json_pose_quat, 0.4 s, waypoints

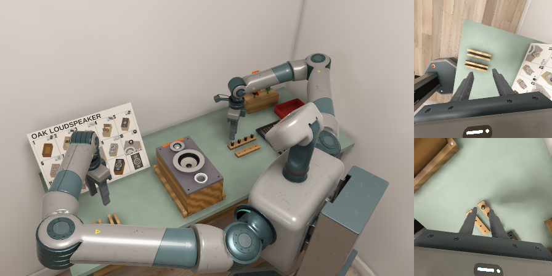R 503 -362 885, 0 1 -100, 42 -91 0, 36. L 600 303 988, 0 0 -100, 100 5 0, 56. Base. Camera -169 681 1990, 46 -58 -68, -77 -64 2
{"right": {"position": [0.503, -0.362, 0.885], "rotation": [0.002, -0.977, -0.215, -0.002], "gripper": 0.036}, "left": {"position": [0.600, 0.303, 0.988], "rotation": [0.002, 0.689, 0.725, 0.001], "gripper": 0.056}, "base": [0.000, 0.000, 0.000]}

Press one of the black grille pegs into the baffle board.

{"right": {"position": [0.503, -0.364, 0.878], "rotation": [0.001, -0.977, -0.215, -0.001]}, "left": {"position": [0.600, 0.303, 0.987]}}
